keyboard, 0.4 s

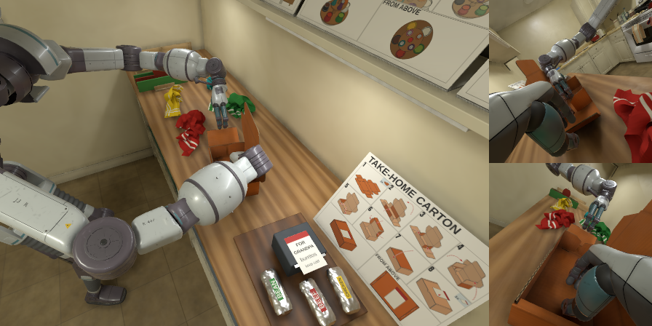R -20 774 693, -9 99 5, -18 -7 98, 30, tips 21 33 153, 30 83 154, 5 83 155. L -97 724 984, 9 94 -33, -22 34 91, 22, tips 21 -37 153, 30 -79 154, 5 -79 154. Base. Camera 1659, 1 70 71, 100 -2 0

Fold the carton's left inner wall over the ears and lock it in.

R> z11 thumb 1 0 -1 L> a2 s2 x1
